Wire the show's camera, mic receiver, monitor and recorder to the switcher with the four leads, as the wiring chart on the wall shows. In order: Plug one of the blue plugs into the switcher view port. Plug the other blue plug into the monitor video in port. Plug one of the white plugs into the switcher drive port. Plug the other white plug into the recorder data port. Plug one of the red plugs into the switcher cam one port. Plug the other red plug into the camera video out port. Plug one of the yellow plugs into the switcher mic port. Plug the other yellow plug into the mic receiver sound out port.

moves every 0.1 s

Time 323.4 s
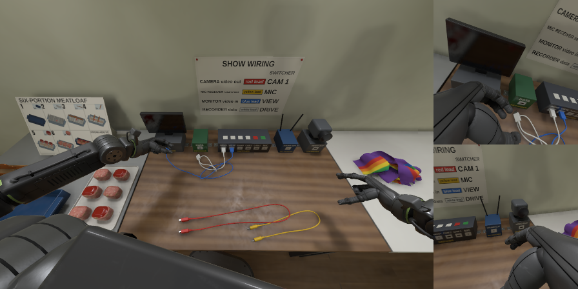C549 R599610292442576529548504587081t513490603i520589604m506589605r492534555l482533550e589510269 L453616336581558502524469408027t512481605i520441605m505441605r492466555l482467550e378573254

L489485486519522518500
L489486486517521517500
L490487487515518514500e502511482
L493491490510513510500e502511487
hold
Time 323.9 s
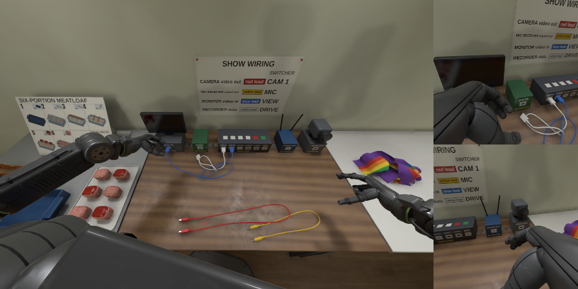C549 R599610292442576529548504587081t513490603i520589604m506589605r492534555l482533550e589510269 L449611331567574497503494400027t512481605i520441605m505441605r492466555l482467550e378575247

hold
hold
L500499499501500500500
hold
hold
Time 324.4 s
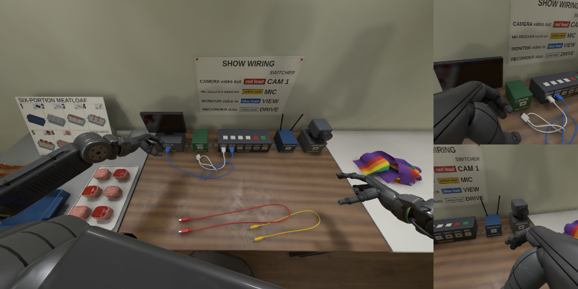C549 R599610292442576529549504587081t513490603i520589604m506589605r492534555l482533550e589510269 L448610331566575497501496400027t512481605i520441605m505441605r492466555l482467550e378576246

hold
hold
R505499500500502500500
R519496500501509498500
R543489501503520495500e500497498
R574478498506534491500e500495497 L501499499
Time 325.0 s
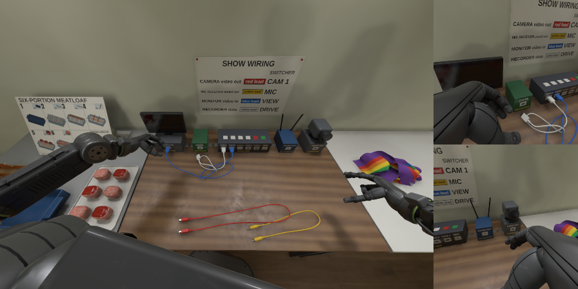C549 R603609293445576534555502583081t513490603i520589604m506589605r492534555l482533550e589510268 L448610331566575497501496400027t512481605i520441605m505441605r492466555l482467550e378576245

R604463490510548487500e499493495
R628443476517559483500e499491493
R641420457524567479500e498490492
R641398435532569475500e498489491
R627380415537568472500e497489491
